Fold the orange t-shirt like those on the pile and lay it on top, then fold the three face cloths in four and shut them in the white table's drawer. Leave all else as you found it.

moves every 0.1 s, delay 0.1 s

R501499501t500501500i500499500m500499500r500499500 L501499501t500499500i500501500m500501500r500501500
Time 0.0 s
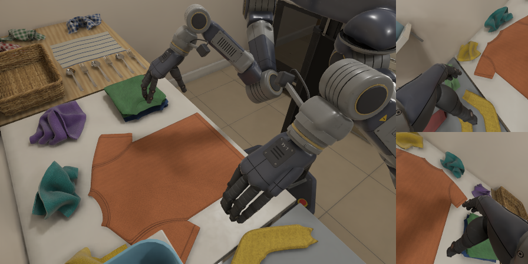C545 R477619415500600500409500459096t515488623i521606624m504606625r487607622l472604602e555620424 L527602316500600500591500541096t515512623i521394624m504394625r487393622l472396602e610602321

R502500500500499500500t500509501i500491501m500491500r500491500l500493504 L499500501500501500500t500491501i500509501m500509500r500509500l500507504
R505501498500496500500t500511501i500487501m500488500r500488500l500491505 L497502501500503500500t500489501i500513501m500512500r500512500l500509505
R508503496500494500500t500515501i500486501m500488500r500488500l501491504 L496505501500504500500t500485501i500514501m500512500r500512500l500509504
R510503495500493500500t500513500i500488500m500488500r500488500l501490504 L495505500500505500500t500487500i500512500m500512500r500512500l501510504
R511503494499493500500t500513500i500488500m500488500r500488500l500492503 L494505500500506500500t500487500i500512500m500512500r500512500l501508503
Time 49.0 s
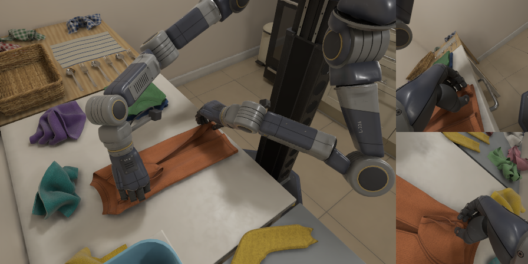C545 R462646349487597523548526416023t515528624i520565626m504567626r487565621l472568610e473592432 L514649412484596524554528421023t515472624i521433626m504434625r487434622l472433610e600623342

R504498496490500494500m500499500 L504499497490500493500
R504498496490500494500 L504499496490500493500t500498500
R506498495491500495500e499507507 L504498496490500493500
R507499493492500496500 L504498496490500494500
R507499492493500496500 L504499496490500494500
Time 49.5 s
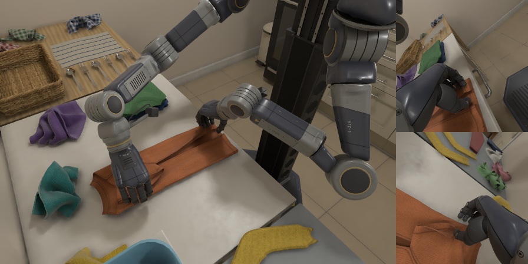C545 R464645346498600504549505413026t515526624i521567625m504568625r487568621l472570609e473598438 L516648408497600505557505418027t515474625i521432626m504432626r487432622l472430609e588622339

R507498492494500496500 L505499495491500494500
R506498494494500496500 L505499494491500494500
R504497496494500497500 L505498494492500494500
R501495499 L505495492496499497500
R499492501499502500500 L505492490500497500500
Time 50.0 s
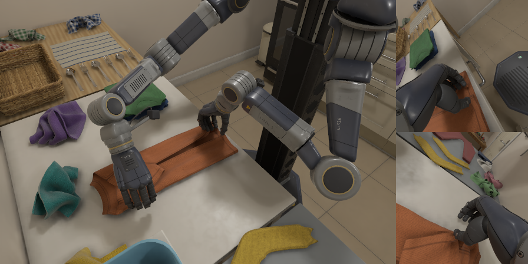C545 R467645341504600493549492413026t515526624i521567625m504568625r487568621l472570609e474601439 L518648405508599489556486419027t515474624i521432626m504432626r487432622l472430609e577618336

R498487502 L505487488501497501500
R497484502501502500500 L504483487502497501500
R494481503 L503479486502497502500
R492480504500502500500 L502477486501497502500
R491479506500502501500 L502476486501498501500
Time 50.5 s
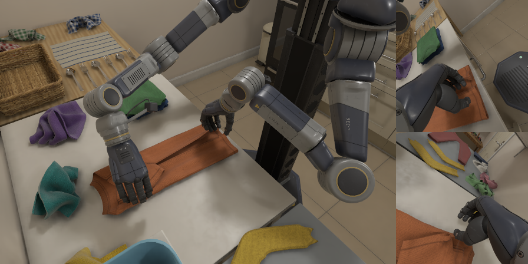C545 R465637342505600492547491412026t515526624i521567625m504568625r487568621l472570609e472599440 L521640397508599490561488422027t515474624i521432626m504432626r487432622l472430609e583616334

R492479507 L502477488502498501500
R495487504 L502486493
R499496502
hold
hold
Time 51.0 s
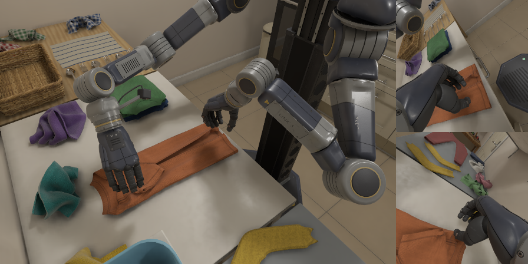C545 R462630344504600492545491411026t515526624i521567625m504568625r487568621l472570609e470596441 L521631392506600492563490423027t515474624i521432626m504432626r487432622l472430609e584614331

R497499504501501500500 L497498491
R492499507 L494496481500499500500
R489499510 L492495474501498501500
R488499511501501500500e495497506 L491495471
R487500512e494496507 L489494468501498501500
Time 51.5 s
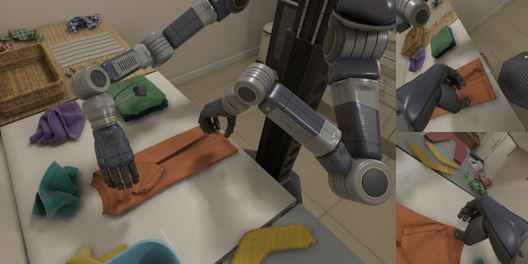C545 R458630347504600493544492411026t515526624i521567625m504568625r487568621l472570609e469596442 L518630383506600493565491424027t515474624i521432626m504432626r487432622l472430609e587613330

R485500513501501501500 L486494465501498501500
R484500514501501501500 L484495464501498501500
R484499514502501501500 L482496463501498501500
R484499514502501501500 L479496463501498502500
R483499514501502501500 L477496464501497502500
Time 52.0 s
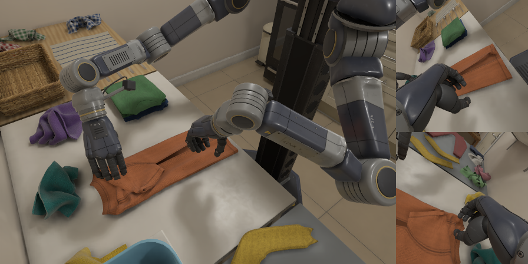C545 R449630353502600496542495409026t515526624i521567625m504568625r487568621l472570609e466595446 L509627363504600496568494427027t515474624i521432626m504432626r487432622l472430609e589609327

R483499513501502501500 L475497466501497502500e488488493
R484499513502501501500 L473498468501497502500e485487493
R485499511502501501500 L470499472501497502500e480488494
R486500510502502501500 L468499475501498502500e477489496
R487500509 L467500479501498501500e474489498
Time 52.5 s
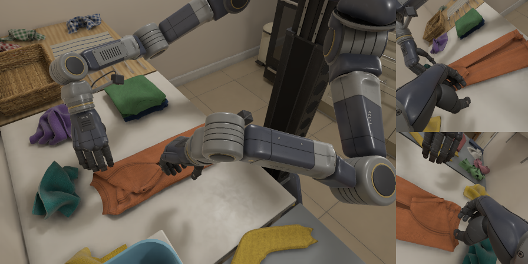C545 R440630360500600499540499408026t515526624i521567625m504568625r487568621l472570609e464593448 L493626345501600499571499430027t515474624i521432626m504432626r487432622l472430609e582603324

R488500508501502500500 L466501484501498501500e472488499
R489502507 L465504487500498501500
R490505506500501500500 L465508489499498501500
R492508505500501500500 L466511492499498501500
R493510505500502500500 L467512494
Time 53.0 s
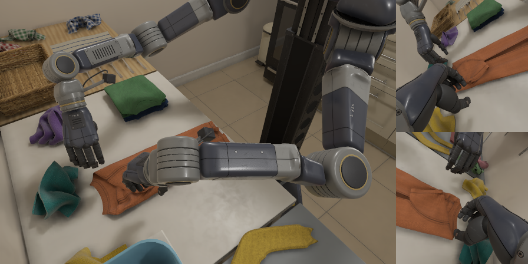C545 R434631363500600500537500407026t515526624i521567625m504568625r487568621l472570609e464591449 L476628337501600501574500432027t515474624i521432626m504432626r487432622l472430609e566597324

R494510504500502501500 L469514497500498500500
R494510503 L470514499
R496509502500501500500 L473513501499499501500
R497508502 L476512502499499501500
R498507502 L480510502
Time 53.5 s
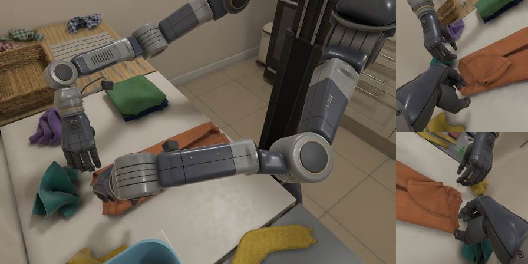C545 R430638365500600500534500406026t515526624i521567625m504568625r487568621l472570609e464592449 L457637335500600500575500434027t515474624i521432626m504432626r487432622l472430609e550594330

R499505501500501500500 L484508503
R501503501 L491504503
hold
R501499501 L501499500
L502499500500499500500
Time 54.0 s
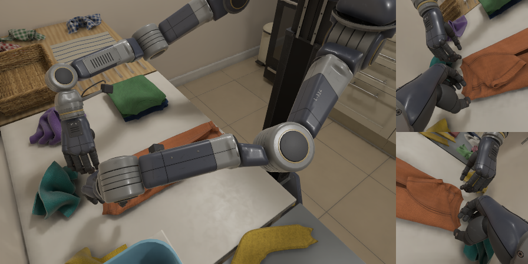C545 R429640365500600500534500406026t515526624i521567625m504568625r487568621l472570609e465593448 L451640336500600500576500435027t515474624i521432626m504432626r487432622l472430609e543592335

hold
L501500501
hold
R502499501500502501500 L501499501500498500500
R502499500500505501500 L500499501500496500500
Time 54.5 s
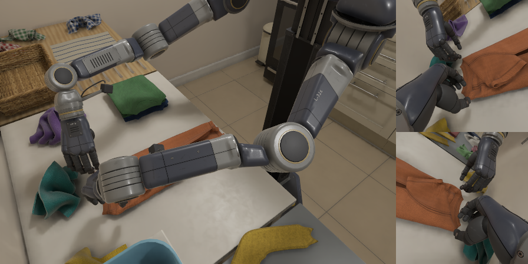C545 R429640365500600500533500406026t515526624i521567625m504568625r487568621l472570609e465593448 L450640336500600500577500436027t515474624i521432626m504432626r487432622l472430609e543592335

R502500500501507500500 L500499501500493500500e503499497
R501500500501508500500 L500499502500492499500
R502500500501510500500 L500500501499490499500
R502501500501511500500 L500502502499489499500
R502502500501512500500 L500502501499488499500
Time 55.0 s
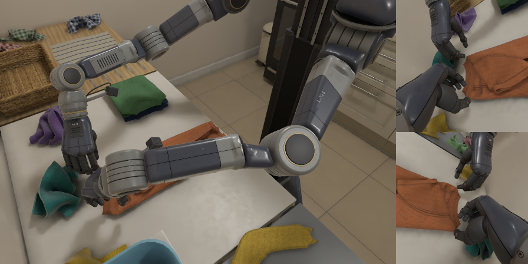C545 R429640364500600502518502402026t515526624i521567625m504568625r487568621l472570609e465596451 L450640336502600500586498448027t515474624i521432626m504432626r487432622l472430609e545592333

R501502500501514500500e499503507 L499502501500486499500
R502503500501515500500 L499502502500485499500
R502504500501515500500 L499504502499485498500
R502504499502516500500 L499505501499484498500
R501504499502516500500 L500505501499484499500
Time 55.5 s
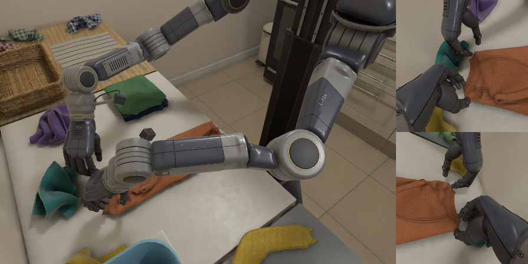C545 R430642364501600504491504401026t515526624i521567625m504568625r487568621l472570609e465599456 L449642336505600499596495473027t515474624i521432626m504432626r487432622l472430609e548594332

R502505499502516500500 L500505500499484499500
R501506500501515501500 L500505501499484499500e498498500
R501506500501510501500 L500505502500490499500
R501506501501505500500 L500506500500495499500
R501507500500502500500 L500508501
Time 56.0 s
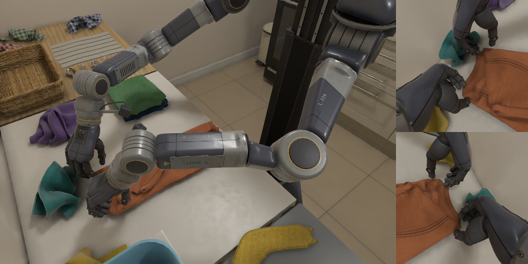C545 R430646363502600507467507406026t515526624i521567625m504568625r487568621l472570609e466601456 L449646336507600500600493498027t515474624i521432626m504432626r487432622l472430609e549595332

R501508500500501500500 L500509501500499500500
R501508500500501500500 L501508501
R501508500 L501507501500499500500
R501507501500501500500 L501507500
R501506501 L501506501
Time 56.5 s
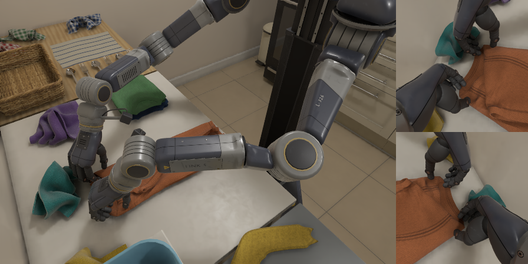C545 R430650363502600507465507407026t515526624i521567625m504568625r487568621l472570609e467603456 L448651337507600500600493500027t515474624i521432626m504432626r487432622l472430609e549597333

R501505500 L501505501500499501500
R501504500 L501504501
hold
hold
hold
Rt500501500
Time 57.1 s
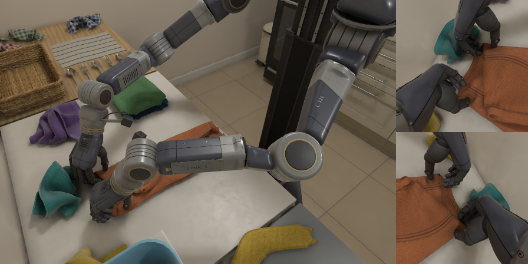C545 R430652363502600507464507407026t515526624i521567625m504568625r487568621l472570609e468604456 L448652337506600500600494501027t515474624i521433626m504433626r487432622l472430609e549598334

hold
Lt499499500
R501501501500501500500t500505500i500496500m500495500r500496500l500495500 Lt500495500i500505500m500506500r500506500l500505500
R502501502499501500500 L502502501
R503501503499500500500t500505500i500495500m500495500r500496500l500495500 L503502502500500501500t500495500i500506500m500506500l500505500
R503501503499500501500t500505500i500495500m500495500r500495500l501495500 L504502502t500495500i500506500m500506500r500506500l500505500
R503502502498500501500t500505500i500495500m500495500l500495500 L504502502499500501500t500495500i500506500m500506500r500506500l500505500
R503502502t501505500i500495500m500495500r500495500l500495500 L504502502500500501500t500495500i500506500m500506500r500506500l500505500
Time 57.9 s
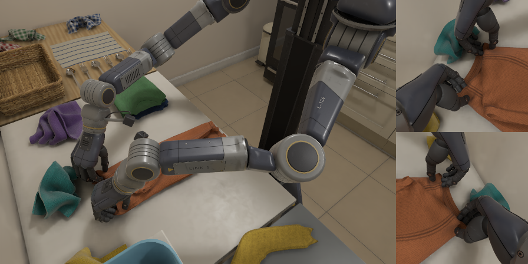C545 R431652364502600505463505407015t514531625i521561626m504561625r487562621l472563609e468605457 L449652337505600500600495501013t515468625i521440626m504440626r487440622l472437609e550599333

R503502502499500500500t501506500i500494500m500495500r500495500l500496500 L504502502500500501500t500495500i500506500m500506500r500506500l500505500
R503503502498500501500t501506500i500494500m500495500r500495500l500496500 L503503501500500502500t500494500i500506500m500506500r500506500l500505500
R503503502t501506500i500494500m500495500r500495500l500496500 L503503501t501494499i500507499m500506499r500506500l500505500
Rt501508499i500493499m500494499r500495500l500496500 Lt501493499i500508498m500507499r501506500l500505500
Rt501508500i500493499m500494500r500495500l500495500 Lt501493499l500505500
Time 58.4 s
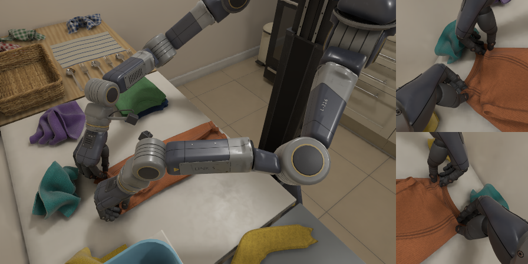C545 R431652364500600502463502407002t514537625i521554626m504554626r487555622l472557609e469607460 L450652338502600500600498501001t514463625i522447626m504448626r487449622l472445609e553601333

Rt501505499i500494498m500494499r500495500l501495500 L501503501t502487496i499508497m501504498l501505500
Ri500496499m500496499r500494500l501495500 Lt504469487i497517493m501509495r500502499
Rt503524491i498488496m501493496l501496500 Lt507455474i496525488m502514492
Rt506540480i497480491m501489493 Lt507454471i495526486m502515491l500501500
Rt508550470i497475486m501486491 Lt508455472m503516492
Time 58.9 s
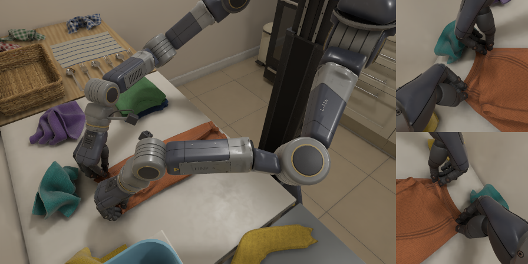C545 R431652364500600502463502407000t514537626i521550626m504552626r487548622l473550609e469607460 L450653338502600500600498501000t513460625i523452625m502449626r488453622l473451609e553601333

Ri497474486 Lt509455472i495525486
Rm501485492
hold
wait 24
R501497501498500501500 L502497500500500502500
R502491502496500501500e498501509 L504491501500500504500
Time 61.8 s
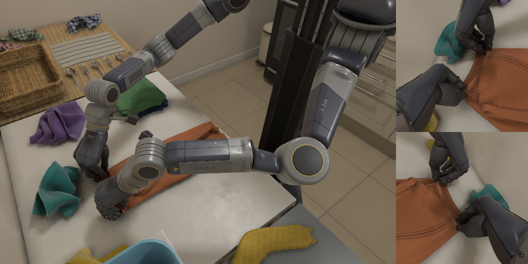C545 R432652364500600502463502407000t513539625i521550626m504553626r487548622l473549609e469607460 L450652338502600500600498501000t513459624i522450626m502449627r488453621l472451609e553601333

R504485504495500502500 L505485502500500506500m504517491
R506481505494500503500 L506481503500500506500e513500493
R508480506493500502500 L508479504500500507500
R508480506492500502500 L510480505500500508500
R510482507492500503500 L512482507500500508500
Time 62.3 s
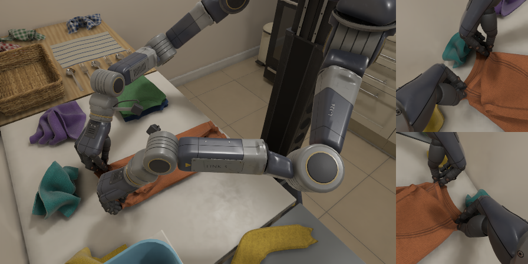C545 R434645365497600492464491407000t512541625i522549625m504554627r487547622l473549609e469609467 L452645339491600500600509501000t512456623i522450626m503447628r488453621l472451609e560602329

R513482509492500503500 L514483507500500508500
R515484510492500503500 L515485508500500508500
R515487510493500503500 L516486509500500508500m503519489
R515490510494500503500 L516489509500500508500
R515492510494500502500 L515492509500500507500
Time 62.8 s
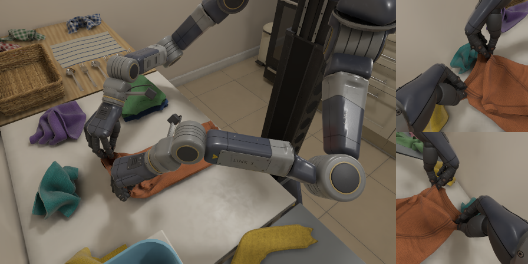C545 R440635369491597477464475410000t512541625i522549625m504554627r487547622l473549609e475617476 L458636343475597500597525501000t512456623i522450626m503447628r488453621l472451609e572608329

R514493509494500502500 L514493509500500506500e517509504
R512494508495500502500 L512495508500500505500
R507497505 L508497504
L503499502
R501500500
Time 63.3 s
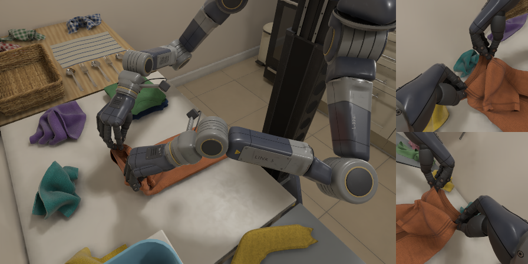C545 R446632373487594468465466413000t512541625i522549625m504554627r487547622l473549609e482623481 L465632347466594500594534501000t512456623i522450626m503447628r488453621l472451609e581614331

R501500500
hold
hold
hold
R502496501499500500500 L502496501500500501500
R502493502497500501500 L503492501500500503500
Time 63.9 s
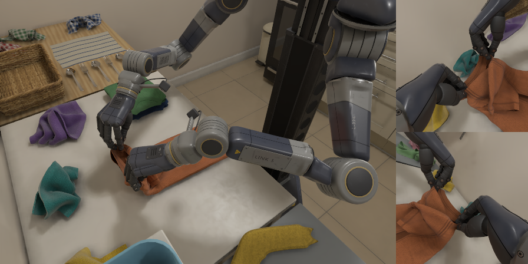C545 R446632373487594468465466413000t512541625i522549625m504554627r487547622l473549609e482623481 L465632347466594500594534501000t512456623i522450626m503447628r488453621l472451609e581614331

R503490502497500501500 L503490501500500504500
R503489502497500501500e498498503 L503490501500500503500
R503489501497500501500 L503490501499500503500
R502491501497500501500 L503491500499500503500
L502494500500500502500
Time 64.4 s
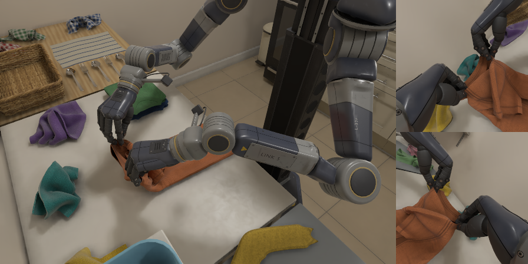C545 R447627373486592463466461415000t512541625i522549625m504554627r487547622l473549609e482623483 L466627347460592499592540501000t512456623i522450625m503447628r488453621l472451609e583615332

R501498501
hold
L501500501
hold
hold
B495500500
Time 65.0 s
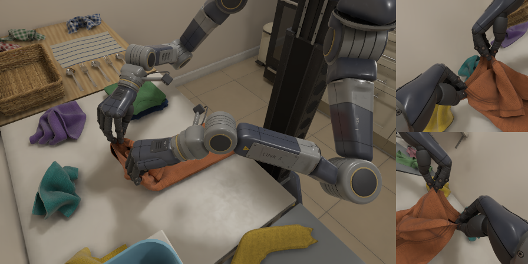C545 R447626374485591462466460415000t512541625i522549625m504554627r487547622l473549609e483623483 L466626347459591500591541501000t512456623i522450625m503447628r488453621l472451609e583615332

B484500500
B471500500
B458501500
B448501500
B442501500
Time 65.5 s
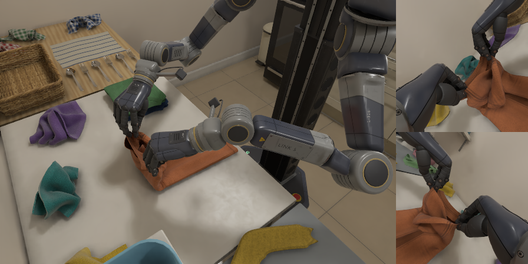C545 R459626382486592462466460415000t512541625i522549625m504554627r487547622l473549609e492623490 L478626355459591500591541501000t512456623i522450625m503447628r488453621l472451609e593615339

B440501500
B441501500
B446501500
B455500500
B465500500
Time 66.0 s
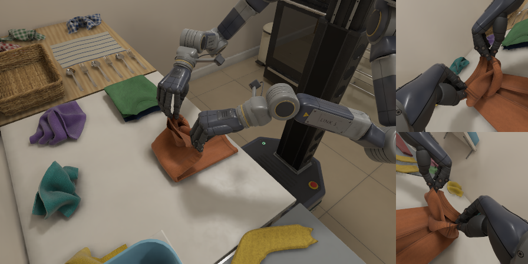C545 R486626399485591462466459415000t512541625i522549625m504554627r487547622l473549609e519623507 L505626373459591499591541501000t512456623i522450625m503447628r488453621l472451609e620615356

B478500500
B491500500
R499501499
hold
hold
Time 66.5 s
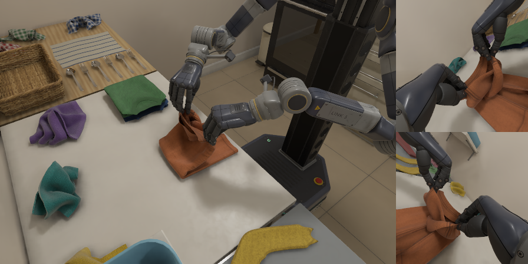C545 R492626403485592462466460415000t512541625i522549625m504554627r487547622l473549609e528623513 L511627377459591500591541501000t512456623i522450626m503447628r488453621l472451609e628615362

hold
hold
hold
hold
hold
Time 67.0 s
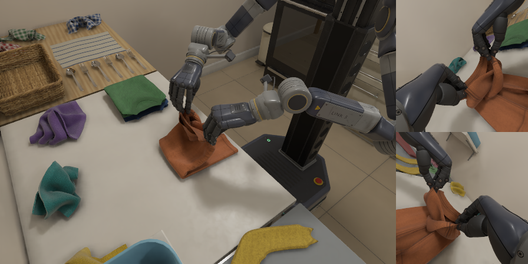C545 R493626404485591462466460415000t512541625i522549625m504554627r487547622l473549609e528623513 L511626377459591499591541501000t512456623i522450626m503447628r488453621l472451609e628615362

hold
hold
R503501503499500501500 L504501502500500501500
R506504505498500501500 L506504504500500502500
R508506506497500501500 L508506505500500503500
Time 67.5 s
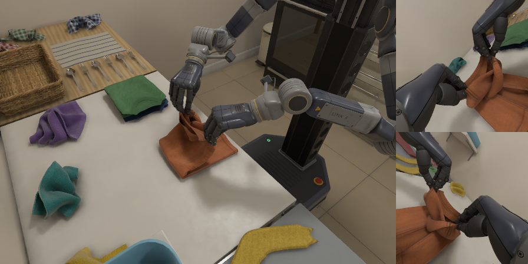C545 R493627404485591461467459415000t512541625i522549625m504554627r487547622l473549609e528624514 L512627377458591500591542501000t512456623i522450626m503447628r488453621l472451609e629616363

R509507507496500501500 L510507506500500504500
R511509508495500502500 L511509508500500505500
R512511509495500502500 L512511509500500506500
R512512509495500502500 L513512508500500506500
R512513509494500502500 L513513508500500506500
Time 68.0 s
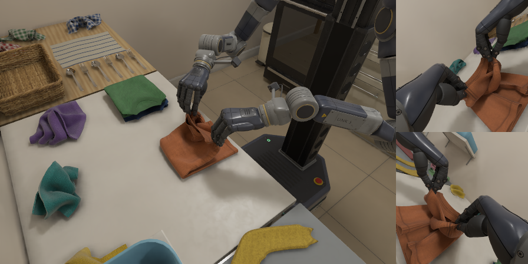C545 R498632408482587454468451419000t512542625i522549625m504554627r487547622l473549609e541631518 L517632381450587500587550501000t512456623i522450625m503447628r488453621l472451609e638623371

R512515509494499502500 L512514508500500506500
R511516508495499502500e538510504 L511515508500500506500
R510515508495500502500e536508501 L510515507500500506500
R509514507495500502500e532505501 L510515506500500505500
R507512505495500502500e518501508 L508513505500500504500
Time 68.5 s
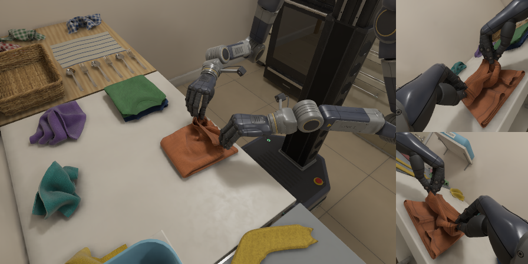C545 R504640412479581445471441425000t512542624i522549625m504554627r487547622l473549609e563638519 L522640385441580499580559501000t512456623i522450625m503447628r488453621l472451609e649629383

R506511505496500502500e504497516 L507512504500500504500
R505511505498500501500e496495519 L505510504500500503500
R504508504498500500500e492494517 L504507503500500502500
R503504503
hold
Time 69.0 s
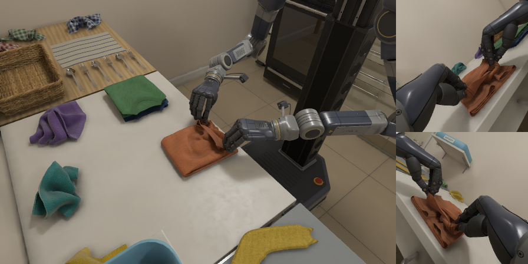C545 R507645413477577440472436429000t512542624i521549625m504554627r487547622l473549609e565636527 L525645387436577499577564501000t512456623i522450625m503447628r488453621l472451609e655629385

L501500501
hold
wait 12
R503499501502500500500t509544473i497477487l499500500 L502499502500500498500t509460475m503518490r500499500
R504499502505500499500t507530484i498487493m501492494r500506501l498506501e504502494 L503498503500500496500t506473486i497514493m502509494r499493501l499494501
R505498503506500498500t504502497i499507500m500506498r499514501l499513501e502502494 L504498503500500494500t504500498i499494500m501491499r499486501l498487501
